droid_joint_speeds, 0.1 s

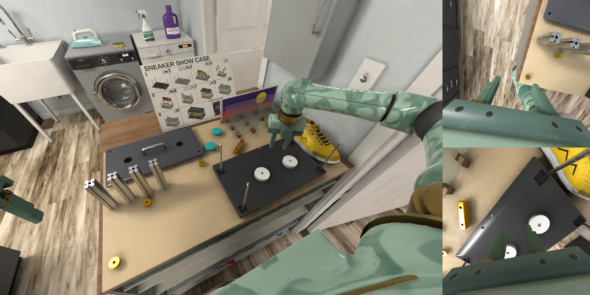R joints 69 73 -74 103 111 -99 94, 422 -413 960, 0 1 -100, -56 -83 -1, 38. L joints 130 58 -121 124 133 -95 89, 381 260 1100, 0 -1 -100, 0 -100 1, 66. Torso joints 378. Base. Head -26 47. Camera 124 -35 1414, 61 -30 -73, -43 -90 0

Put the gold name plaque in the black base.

[0.22, -0.73, -0.07, -0.62, 0.02, -0.23, 0.80, 0.65, 0.00, 0.00, 0.00, 0.00, 0.00, 0.00, 0.00, 0.40, 0.000, 0.000, 0.000, 0.00, 0.00, 0.00]
